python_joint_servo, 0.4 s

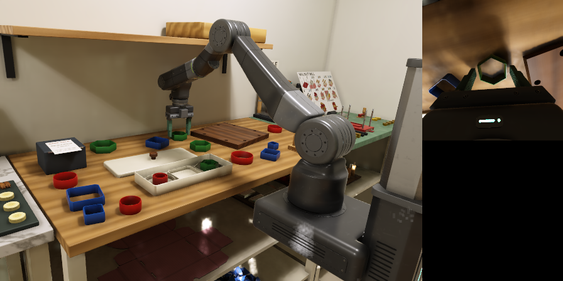R joints -3 63 49 0 68 11, 741 -35 887, 0 0 -100, -14 -99 0, 77. Torso joints 471. Base. Camera -310 741 1270, 70 -65 -30, -66 -75 6
arm.servo_j([-0.045, 1.098, 0.851, -0.001, 1.187, 0.186])
arm.gripper.move(0.077)
torso.move(0.471)
base.move(0.000, 0.000, 0.000)

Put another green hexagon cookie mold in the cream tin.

arm.servo_j([-0.046, 1.098, 0.851, -0.001, 1.189, 0.187])
arm.gripper.move(0.059)
